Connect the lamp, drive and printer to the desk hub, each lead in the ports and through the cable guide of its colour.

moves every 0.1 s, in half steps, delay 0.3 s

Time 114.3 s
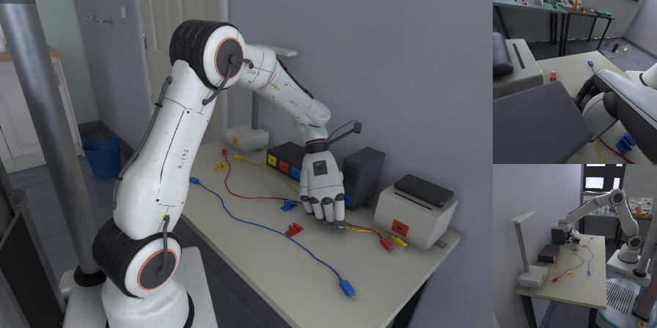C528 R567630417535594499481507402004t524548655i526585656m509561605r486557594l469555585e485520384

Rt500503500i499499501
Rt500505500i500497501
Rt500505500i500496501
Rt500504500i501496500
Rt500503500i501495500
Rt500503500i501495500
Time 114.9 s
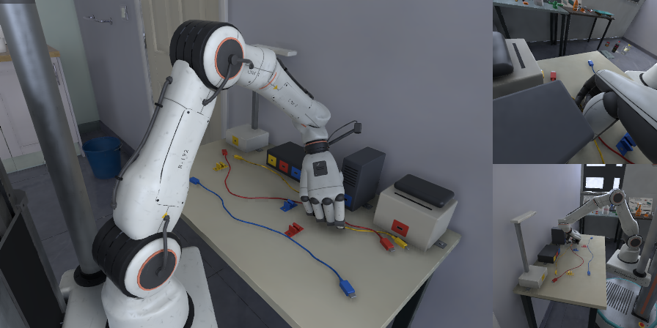C528 R567630417535594499481506402000t525552655i525583657m509561605r486557594l469555585e485520384

Rt500503500i500495500
Rt500503500i500495500
Rt500504500i500495500
Rt500504500i499500500
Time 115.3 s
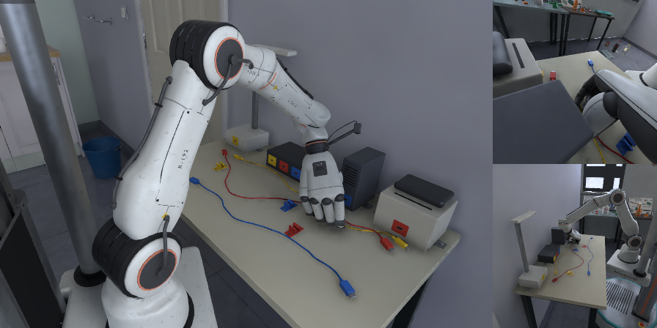C528 R567630417535594499480507402000t525556655i526579657m509561605r486557594l469555585e485520384

Rt500505500i500501500
Rt500505499
Rt500501499i500499499
Rt501503498i501495498m500500498r500500499l501500499
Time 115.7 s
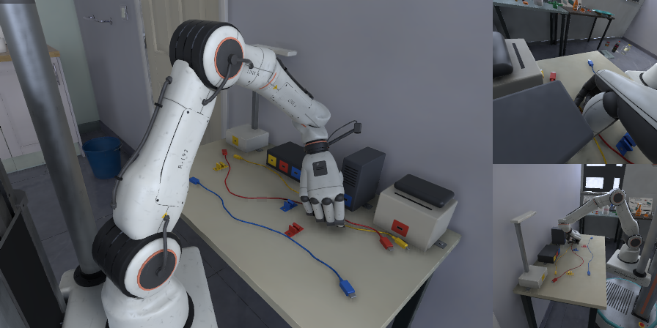C528 R567630417535594499481507402000t524558655i526578657m509561605r486557594l469555585e485520384

Rt501506496i501492496m500499495r500500496l501501496
Rt501509495i501491495r500500496
Rm500500495r500500496l501501496
Ri502491496m500500495r500500496l501501497
Rm500500495r500500496l501501497
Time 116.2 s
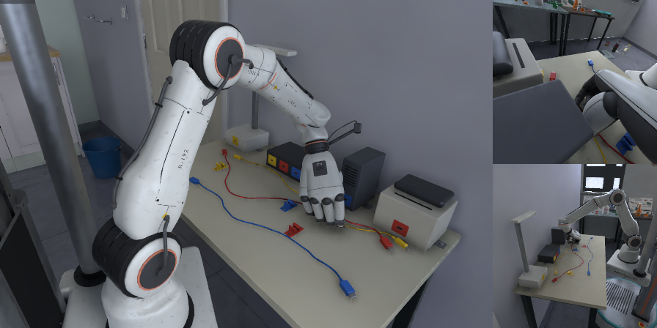C528 R567630417535594499481507402000t525559655i526578657m509561603r486557592l470556583e485520384

Rm500500496r500501496l500501497
Rm500500496r500501496l500501497
Rm500500496r500501496l500501497
R500500497m500501496r499501496l500501497
